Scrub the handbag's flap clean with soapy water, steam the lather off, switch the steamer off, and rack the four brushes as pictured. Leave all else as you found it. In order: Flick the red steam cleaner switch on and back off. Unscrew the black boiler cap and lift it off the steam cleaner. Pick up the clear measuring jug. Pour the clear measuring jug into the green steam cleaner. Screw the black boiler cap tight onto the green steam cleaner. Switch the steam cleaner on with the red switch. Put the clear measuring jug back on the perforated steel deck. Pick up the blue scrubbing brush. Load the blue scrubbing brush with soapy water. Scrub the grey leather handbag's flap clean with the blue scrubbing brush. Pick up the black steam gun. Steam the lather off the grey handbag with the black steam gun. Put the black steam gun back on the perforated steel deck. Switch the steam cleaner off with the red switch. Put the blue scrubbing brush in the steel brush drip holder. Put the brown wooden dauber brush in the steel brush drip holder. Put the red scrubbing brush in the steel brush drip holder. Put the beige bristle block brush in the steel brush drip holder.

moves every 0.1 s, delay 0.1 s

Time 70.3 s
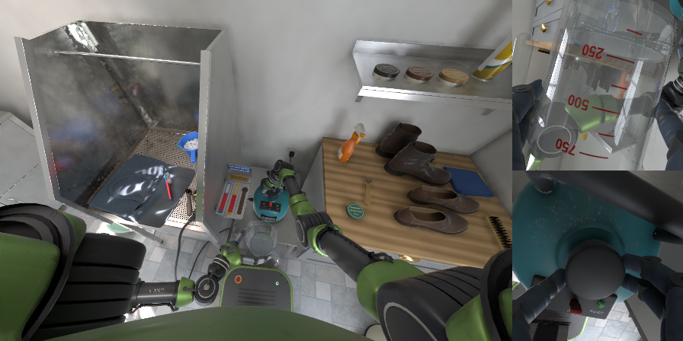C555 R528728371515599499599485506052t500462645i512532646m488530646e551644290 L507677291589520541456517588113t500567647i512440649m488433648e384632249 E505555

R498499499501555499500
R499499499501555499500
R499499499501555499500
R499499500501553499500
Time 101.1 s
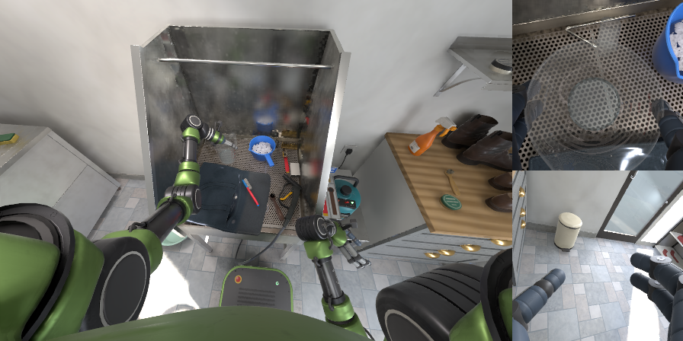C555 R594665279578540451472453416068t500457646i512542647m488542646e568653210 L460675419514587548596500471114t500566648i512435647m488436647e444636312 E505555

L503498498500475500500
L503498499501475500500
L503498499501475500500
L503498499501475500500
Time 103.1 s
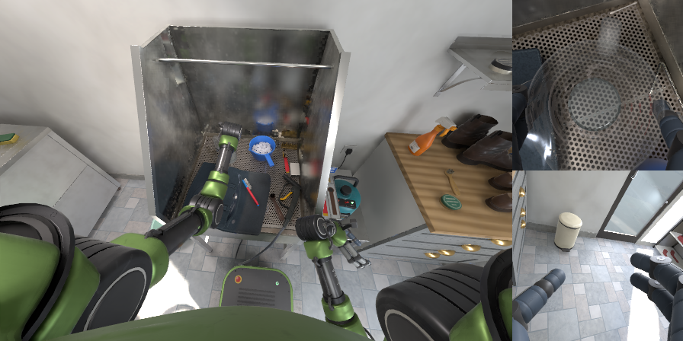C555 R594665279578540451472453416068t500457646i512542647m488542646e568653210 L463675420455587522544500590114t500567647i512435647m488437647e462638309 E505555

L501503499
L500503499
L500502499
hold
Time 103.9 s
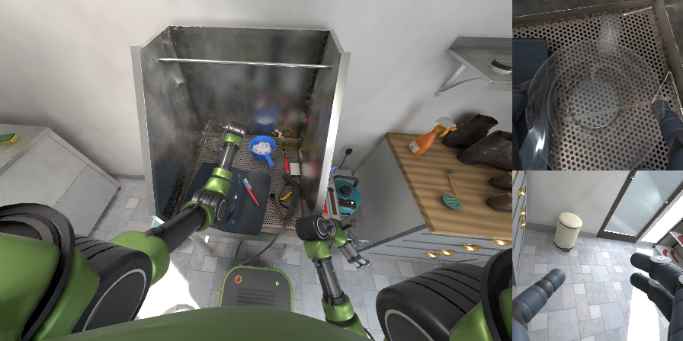C555 R594665279578540451472453416068t500457646i512542647m488542646e568653210 L463676420453587518537500593114t500567647i512435647m488437647e463637310 E505555

Lt500501500i500499500m500499500
Lt500502500i500498500m500498500
Li500497500m500497500
Lt500500501i500497500m500496500
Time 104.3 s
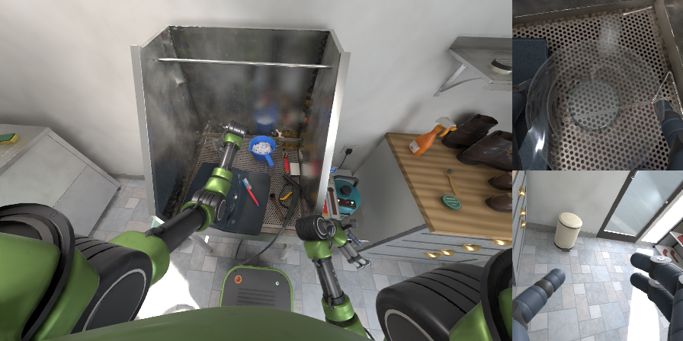C555 R594665279578540451472453416068t500457646i512542647m488542646e568653210 L463676420453587518537500593121t500571646i512432647m488435647e463637310 E505555

Li500498501
Li500498501
Lt500499501i500500501
hold
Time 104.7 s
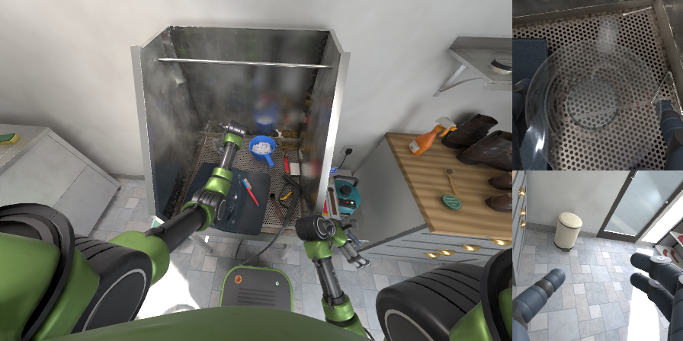C555 R594665279578540451472453416068t500457646i512542647m488542646e567653210 L463676420453587519537500593125t500571647i512428647m488431647e463637310 E505555

L500498498
L504490496t500498501
L509481495i500502500
L513474493
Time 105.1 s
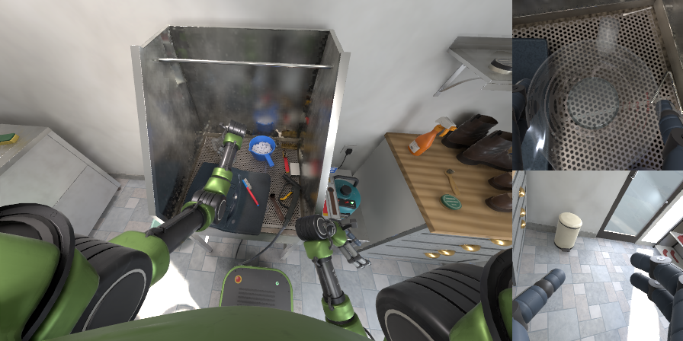C555 R594665279578540451472453416068t500457646i512542647m488542646e568653210 L464675420453587518537500593124t500571648i512429647m488431647e463637310 E505555

L515472493t500501499i500498499m500497500
L511480495t500503498m500496500
L505488497t500504498i500497499
Li500498500m500498500
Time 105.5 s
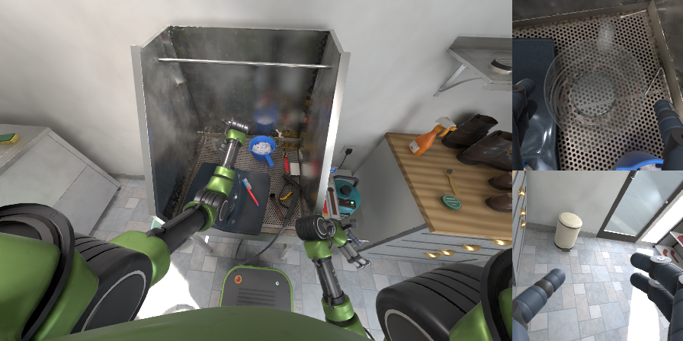C555 R594665279578540451472453416068t500457646i512542647m488542646e567653210 L468667418453587519537500593126t500572647i512428647m488427647e465637310 E505555

Lt500502499
Lt500502499i500499500
hold
Rt500508500i500492500m500492500 L505494497t500492500i500508500m500509500
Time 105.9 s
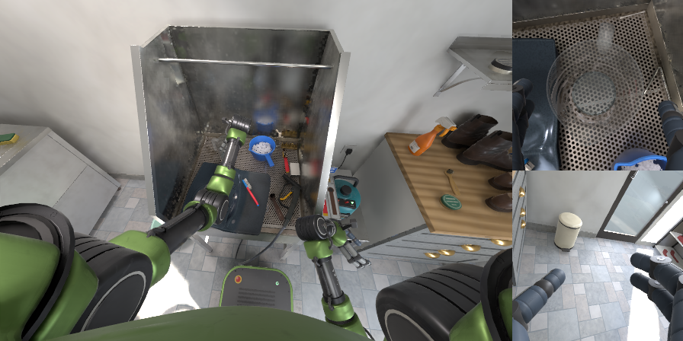C555 R594665279578540451472453416068t500457646i512542647m488542646e568653210 L468666418453587518537500593126t500575646i512426647m488426647e465636310 E505555

Rt500512500i500488500m500488500 L513483493t500488500i500512500m500512500
Rt500511500i500488500 L524481483498504497500t500489500i500511500m500511500
Rt500508498i500494499 L535489468494510492500t500490499i500510499m500510499
Rt500503500i500498500m500498500 L540506455491515489500t500489500i500511500m500511500
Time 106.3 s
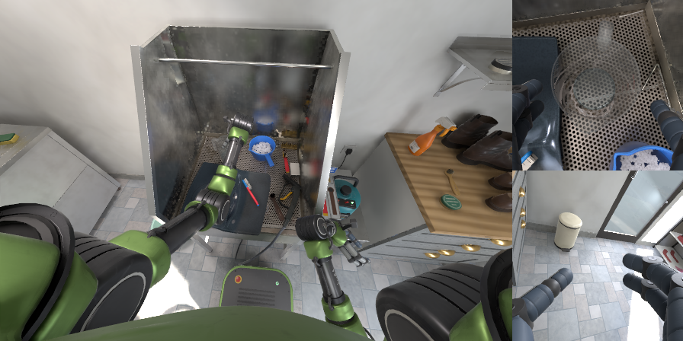C555 R594665279578540451472453416045t500469645i512530646m488531646e567653210 L475662414457588518540501591105t500562646i512440647m488440647e467637308 E505555

Rt500509498i500494499m500494499 L538520446490518487500t500489500i500511500m500511500
Rt500516495i500487497m500487497 L532530442490519487500t500488500i500512500m500512500
Rt500499500i500500501m500499500 L527534439490519488500t500489500i500511500m500511500
Rt500493502i500504501 L523534436490519488500t500489500i500511500m500511500
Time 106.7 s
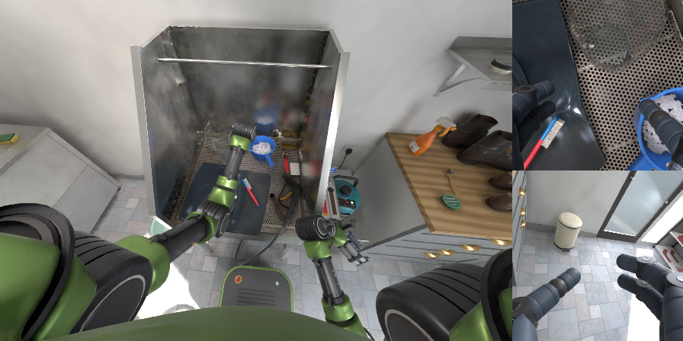C555 R594665279578540451472453416026t500480642i512523645m488523645e567653210 L486669398471594516557503582080t500549646i512452647m488452647e464646296 E505555

L521533434490519489500t500488500i500512500m500512500
L519530432490519489500t500488500i500512500m500512500
L518528431490519489500t500488500i500512500m500512500
L516525430490519489500i500507500m500508500
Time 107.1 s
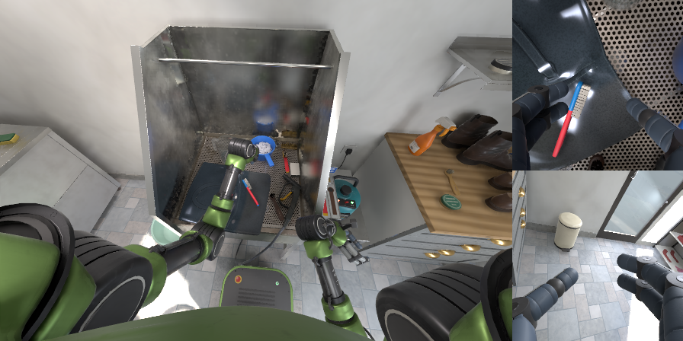C555 R594665280578540451472453416041t500470645i512529646m488528646e567653210 L494681374488599509575503566050t500534646i512467647m488467647e459654280 E505555

L515524429490519489500t500491498i500507499m500507499
L512519441492516491500t500497500i500503500m500503500
L507512462t500493499i500506499m500505499
L503505483497504497500t500484495i500513497m500513497
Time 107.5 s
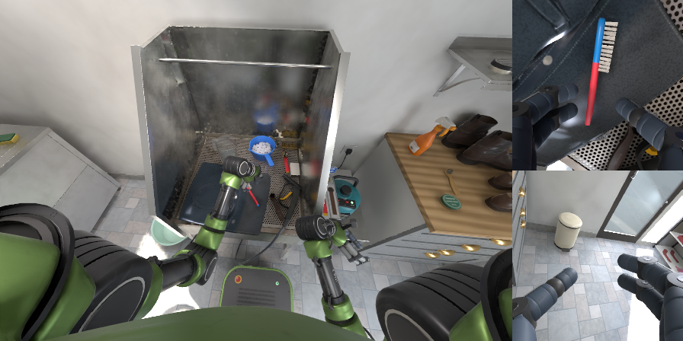C555 R594665280578540451472453416041t500470645i512529646m488528646e567653211 L499687354499600502586500550036t500526645i512473647m488473646e455657267 E505555

Lt500497500i500503500m500503500
Lt500505501i500498501m500498501
Lt500509503
hold
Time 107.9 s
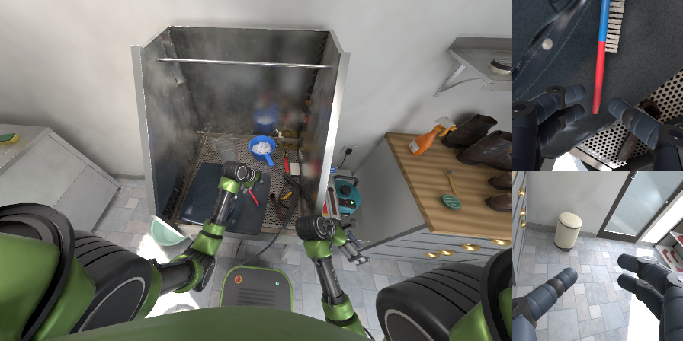C555 R594665280578540451472453416041t500470645i512529646m488528646e567653211 L499688353500600500587500550031t500524645i512476646m488476646e454657266 E505555

Lm500499500
R499500498
R498500498
hold
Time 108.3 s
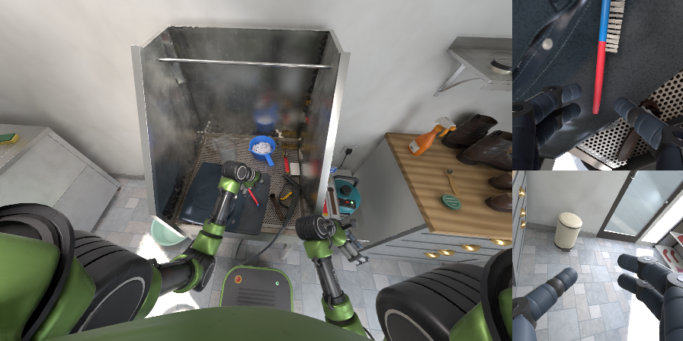C555 R594665280578540452472453416041t500470645i512529646m488528646e568653211 L499688353500600500587500550034t500526646i512475647m488475647e454657267 E505555

hold
hold
L500515499
L500529499
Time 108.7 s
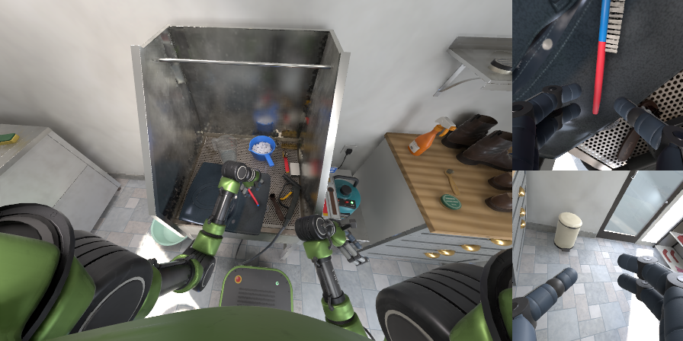C555 R594665279578540451472453416041t500470645i512529646m488528646e568653210 L499688353500600500587500550034t500526646i512475647m488475646e454657266 E505555

L500535499
L500530500
L500523500
L500518499
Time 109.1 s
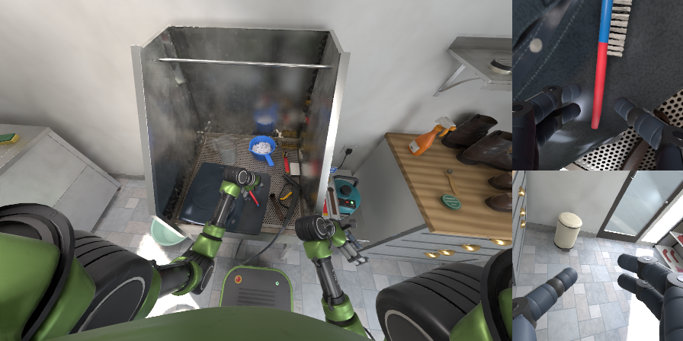C555 R594665280578540451472453416041t500470645i512529646m488528646e568653211 L499699353500600500587500550034t500526646i512475647m488475646e454658264 E505555

L500512498
hold
hold
hold
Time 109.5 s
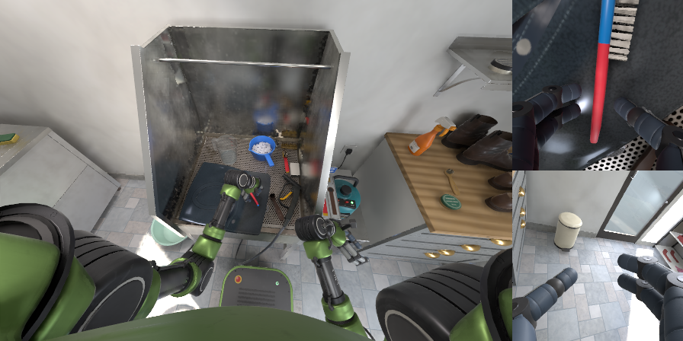C555 R594665279578540451472453416041t500470645i512529646m488528646e568653211 L499703353500600500587500550034t500526646i512475647m488475646e453658264 E505555

hold
Lt500495500i500505500m500505500
hold
Lt500495500i500505500
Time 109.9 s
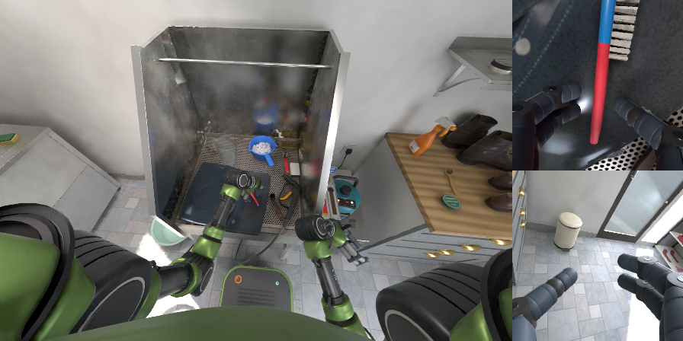C555 R594665280578540451472453416041t500470645i512529646m488528646e568653211 L499703353500600500587500550030t500524646i512477647m488477647e453658264 E505555

Lt500495500i500505500m500505500
Lt500495500i500505500m500505500
Lt500495500i500505500m500505500
Lt500495500i500505500m500505500
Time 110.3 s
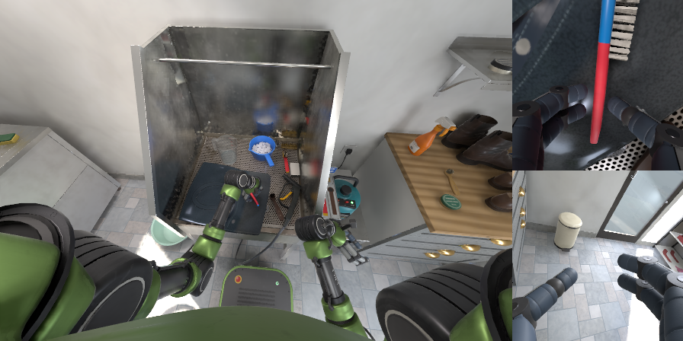C555 R594665280578540451472453416041t500470645i512529646m488528646e568653211 L499703353500600500587500550017t500517646i512484647m488483647e453658264 E505555

Lt500495500i500505500m500505500
Lt500495500i500505500m500505500
Lt500495500i500505500m500505500
Lt500498499i500502499m500501499
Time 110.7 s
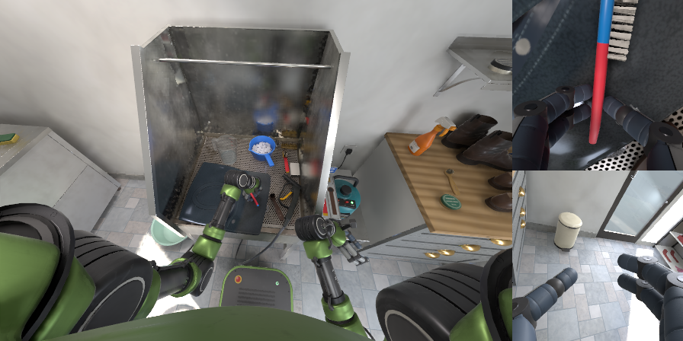C555 R594665280578540451472453416041t500470645i512529646m488528646e568653211 L499703353500600500587500550008t500513646i512487647m488487647e453658264 E505555

Lt500493496i500506497m500505497
Lt500487493i500510495m500509495
Lt500484492i500513494m500512495
L499493499t500485493
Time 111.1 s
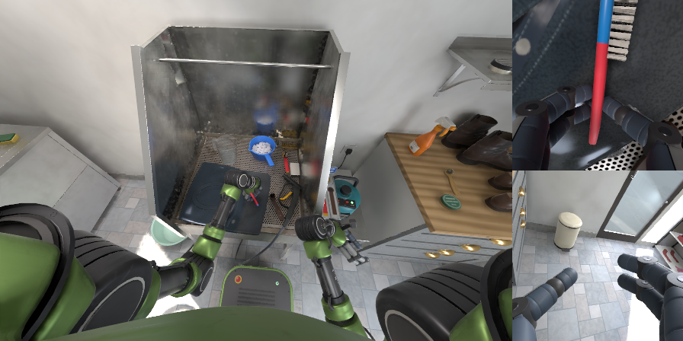C555 R594665280578540451472453416041t500470645i512529646m488528646e568653211 L499703353500600500587500550006t500511645i512488646m488488646e453658264 E505555

L499483499
L500473500t500486494
L500468500
L500472499
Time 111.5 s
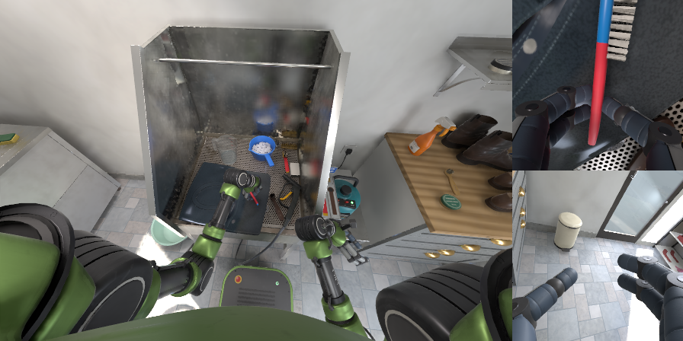C555 R594665279578540451472453416041t500470645i512529646m488528646e568653211 L499697353500600500587500550006t500511644i512488646m488488646e454658265 E505555

L500481499
hold
hold
hold
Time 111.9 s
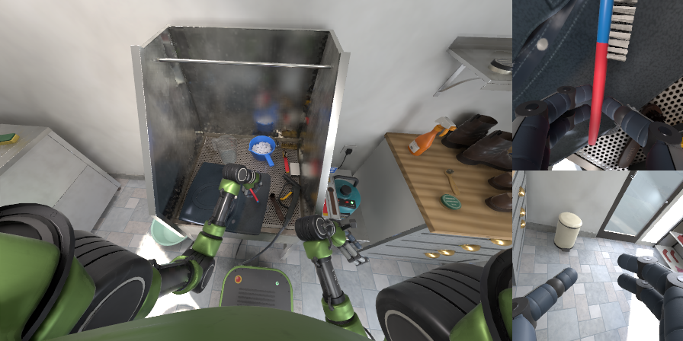C555 R594665279578540451472453416041t500470645i512529646m488528646e568653211 L499691353500600500587500550006t500511644i512488646m488488646e454657266 E505555

hold
L497495497503503511500
L494489494506505521500
L492484492509507529500
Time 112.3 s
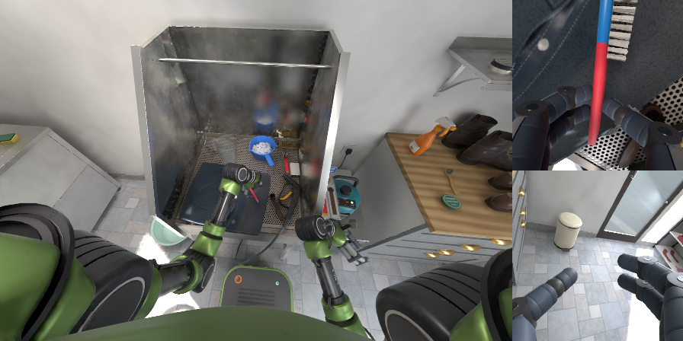C555 R594665279578540451472453416041t500470645i512529646m488528646e568653210 L498690352491600503588507547006t500511644i512488646m488488646e455657266 E505555

L491482491509507532500
L491482490509507533500
L491482490509507533500
L491482489510507533500
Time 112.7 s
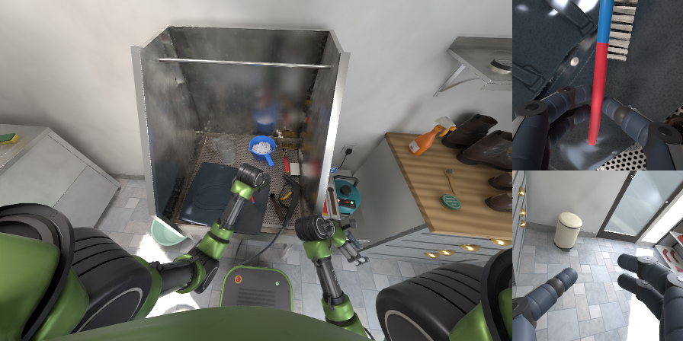C555 R594665279578540451472453416041t500470645i512529646m488528646e568653211 L494684350456589515584534542006t500511644i512488646m488488646e458657266 E505555

L490481489510506533500
L490481488510506533500
L490481488510505533500
L491481488510505533500
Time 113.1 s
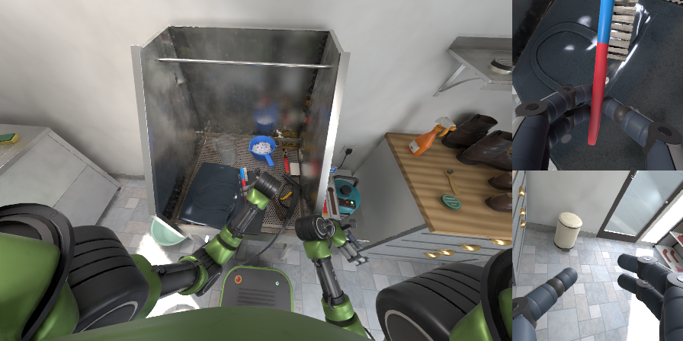C555 R594665280578540451472453416041t500470645i512529646m488528646e568653211 L491679347431568527572556542006t500511644i512488646m488488646e461657264 E505555

R497497501501499499500 L490481488510505533500
R481487510506492497500 L490481488509505533500
R463476520512483494500 L490481488509505533500
R449469528516477493500 L490482488509505533500
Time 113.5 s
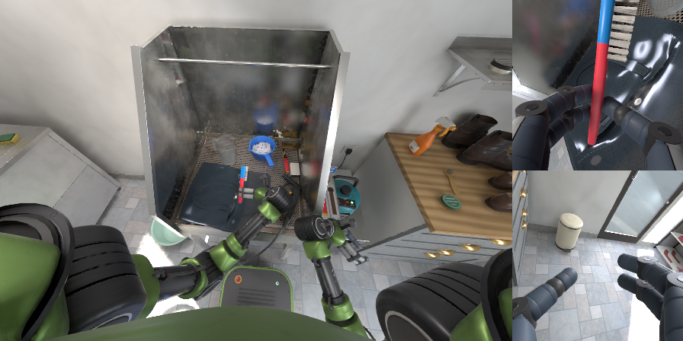C555 R589661283582540460477459412041t500470645i512529646m488528646e571653213 L487671343413530538546576546006t500511644i512488646m488488646e461657261 E505555

R443468530518475494500 L490482487510505533500
R440470531517476497500 L491482487510505533500
R438473533516477500500 L491481488510504533500
R437477535514478504500 L491481488509504533500
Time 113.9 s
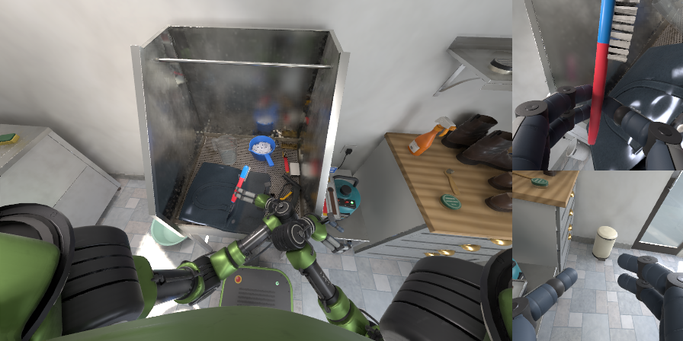C555 R570652294591541492502478403041t500470645i512529646m488528646e577655224 L484664340411491545518583553006t500511644i512488646m488488646e458658258 E505555

R437480536513478507500 L491482488509503531500
R438483536511477510500 L494488491506502522500
R438484536510477512500 L496493494504501512500
R438485536510476513500
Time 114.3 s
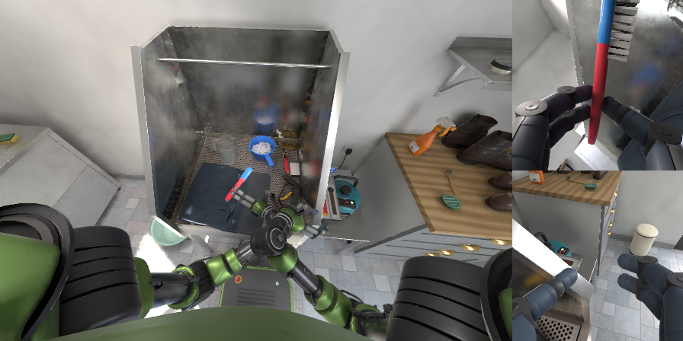C555 R550646307585548521528492404041t500470645i512529646m488528646e570658235 L482659337419463545497580559006t500511644i512488646m488488646e455658255 E505555

R438485536509476514500
R437487535508475515500 L500500499
R436490533506474517500
R434493530505473518500
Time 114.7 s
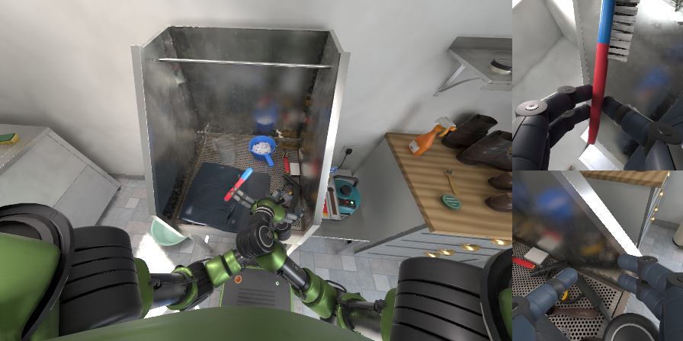C555 R528642320566558547554508416041t500470645i512529646m488528646e561659240 L482658337419462545496580560006t500511644i512488646m488488646e455658255 E505555

R433495528503473519500
R433496527502473519500
R433497526501473520500
R432497525501473521500
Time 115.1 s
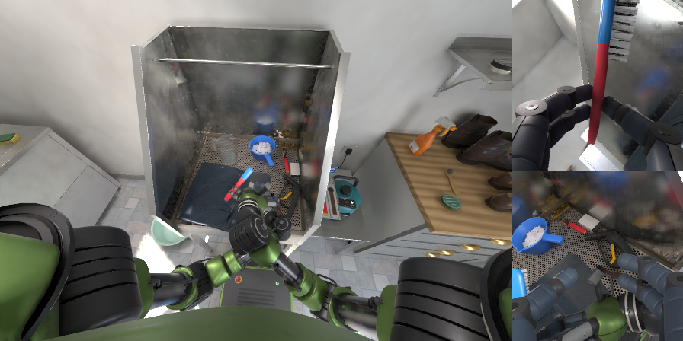C555 R506641330536567565573523436041t500470645i512529646m488528646e556659244 L482659337419462545496580560006t500511644i512488646m488488646e455658255 E505555

R436498523500474520500
R454499516500481515500
R476499509
hold
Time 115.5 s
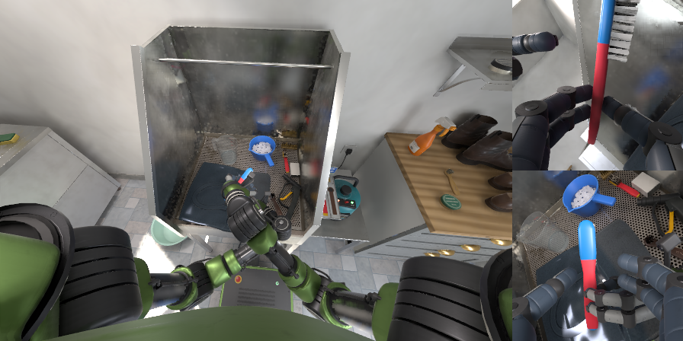C555 R488640336508571570580537453041t500470645i512529646m488528646e553658247 L482659337419462545496580560006t500511644i512488646m488488646e455658255 E505555

hold
R500500499
hold
hold
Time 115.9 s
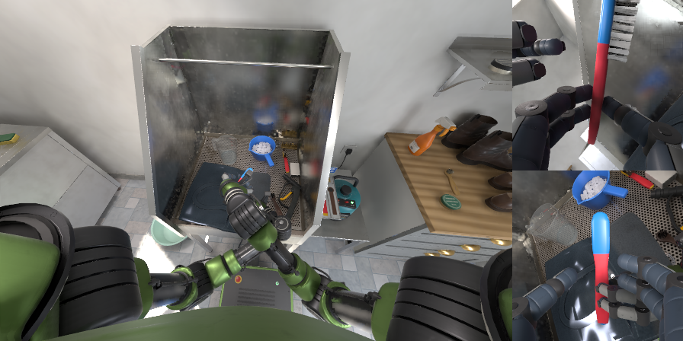C555 R488640337506571570581538454041t500470645i512529646m488528646e553658247 L482658337419462545496580560006t500511644i512488646m488488646e455658255 E505555

hold
R500500500
Lt500487494i500513494m500512495
hold
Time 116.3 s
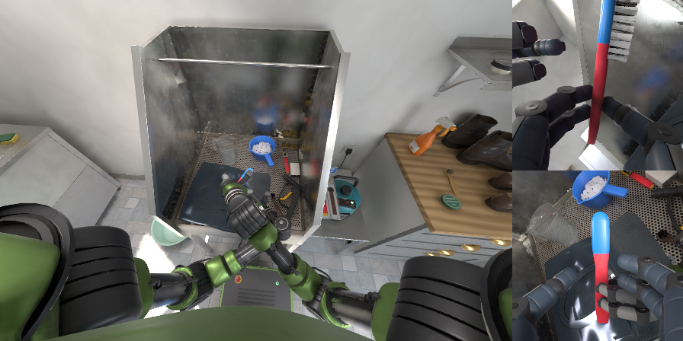C555 R488640337506571570581538454041t500470645i512529646m488528646e553658247 L482659337419462545496580560006t500511644i512489646m488488646e455658255 E505555

hold
R502510507501502502500
R505519514502504504500
R506523518502504505500
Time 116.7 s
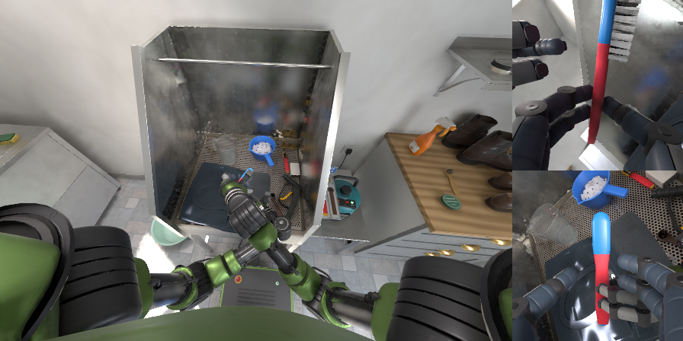C555 R488642338506571570580539454041t500470645i512529646m488528646e554658246 L482659337419462545496580560006t500511644i512489646m488488646e455658255 E505555

R505521517
R502516514
R501513511
hold
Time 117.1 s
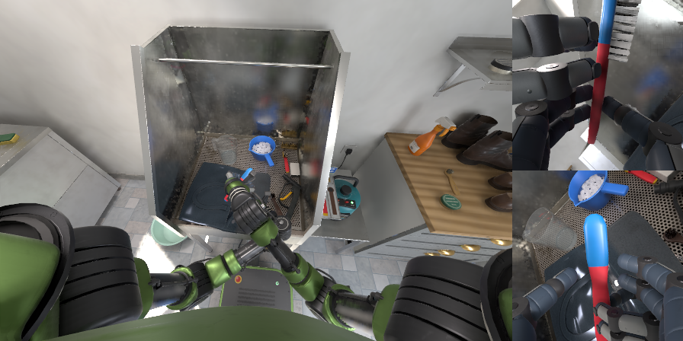C555 R489649344505570571577543452041t500470645i512529646m488528646e556658245 L482659337419462545496580560006t500511644i512489646m488488646e455658255 E505555

R501504503
hold
hold
hold
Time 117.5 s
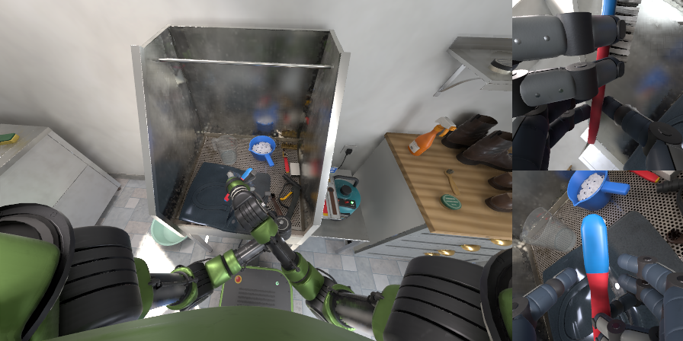C555 R490650346506570571577543452041t500470645i512529646m488528646e556658245 L482659337419462545496580560006t500511644i512489646m488488646e455658255 E505555

Rt500504500i500496500m500497500
Rt500505500i500495500m500496500
Rt500505500m500496500
Rt500505500i500495500m500496500
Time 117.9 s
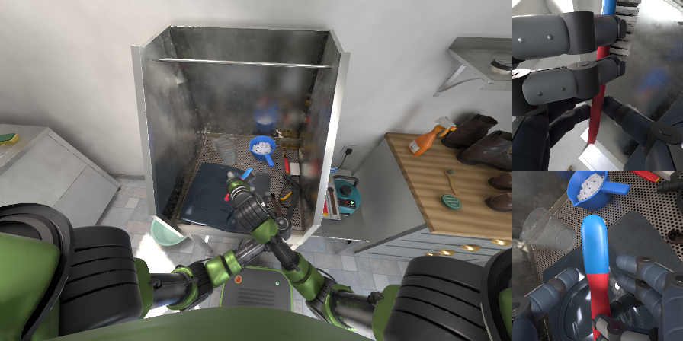C555 R490651346506570571577543452035t500474645i512526646m488526646e556658245 L482659337419462545496580560006t500511644i512489646m488488646e455658255 E505555

Rt500505500i500495500m500496500
Rt500505500m500496500
Rt500505500i500495500m500496500
Rt500505500i500496500m500496500
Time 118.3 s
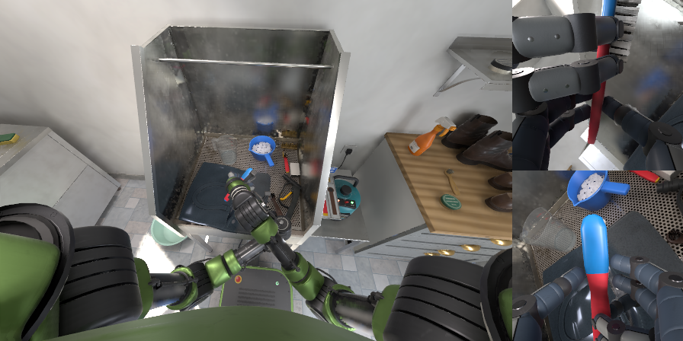C555 R490650345506570571577543452023t500480645i512520646m488521646e556658245 L482659337419462545496580560006t500511644i512489646m488488646e455658255 E505555

Rt500505500i500495500m500496500
Rt500499500i500501500m500496501
Rt500499500m500496501
Ri500500499m500495500
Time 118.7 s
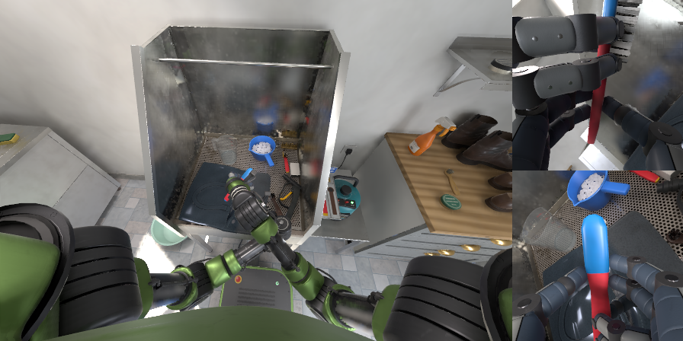C555 R489650345506570571577543452021t500481646i512520647m488517647e556658245 L482659337419462545496580560006t500511644i512489646m488488646e455658255 E505555

Rt500509497i500494498m500496498
Rt500518493i500487496m500490495
Rt500520492i500486496m500489495
Rt500520491i500484495m500486494
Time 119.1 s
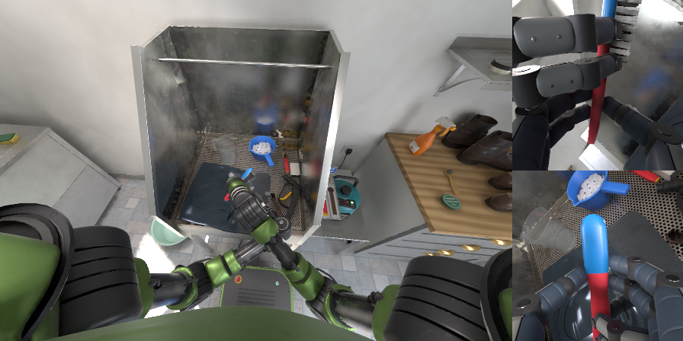C555 R489651345506570571577543452017t500483645i512519646m488516646e556658245 L482658337419462545496580560006t500511644i512489646m488488646e455658255 E505555

Rt500521491i500482494m500485494
hold
hold
hold
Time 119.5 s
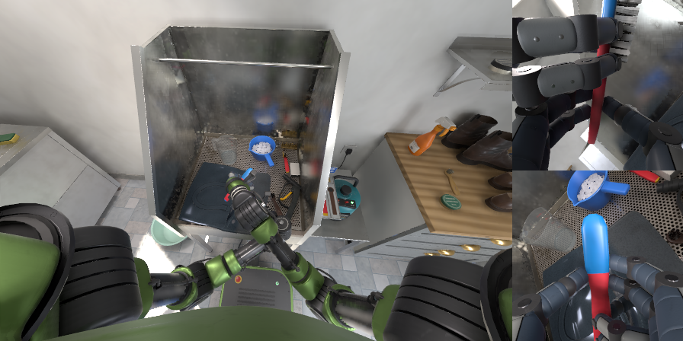C555 R489651346506570571577543452016t500484645i512518646m488516646e556658245 L482658337419462545496580560006t500511645i512489646m488488646e455658255 E505555

hold
R500498498
hold
hold
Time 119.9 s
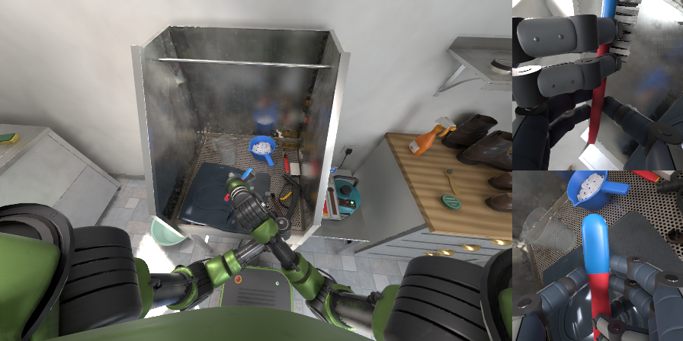C555 R489650345506570571577543452016t500484645i512518646m488516646e556658245 L482658337419462545496580560006t500511644i512489646m488488646e455658255 E505555

hold
R500499499 Lt500491496i500510496m500510496
Lt500497499i500503499m500503499
Lt500501500i500499500m500499500
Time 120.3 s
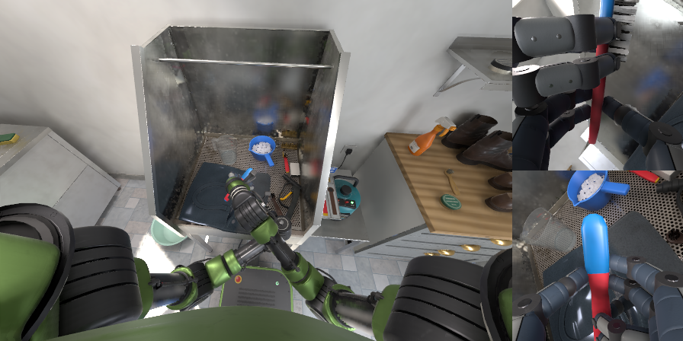C555 R489650345506570571577543452016t500484645i512518646m488516646e556658245 L482658337419462545496580560006t500512645i512488646m488488646e455658255 E505555

Lt500502500i500498500m500498500
Rt500521490i500481492m500483493 Lt500503500i500497500m500497500
Rt500524488i500479491m500481492 Lt500504500i500496500m500496500
Rt500520491i500482493m500484493 Lt500513500i500488500m500487500
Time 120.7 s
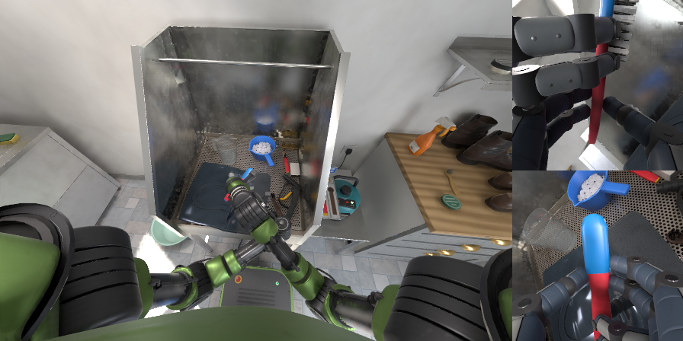C555 R489650345506570571577543452016t500484645i512518646m488516646e556658245 L482658337419462545496580560013t500515645i512485646m488485646e455658255 E505555

Lt500513500i500487500m500487500
Lt500511500m500490500
hold
hold
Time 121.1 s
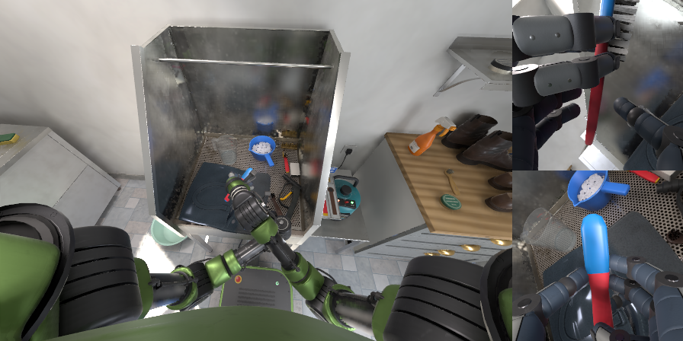C555 R490650345506570571577543452016t500484645i512518646m488516646e556658245 L482659337419462545496580560039t500528645i512473646m488473646e455658255 E505555

hold
L502500498
L509504494
L519508488
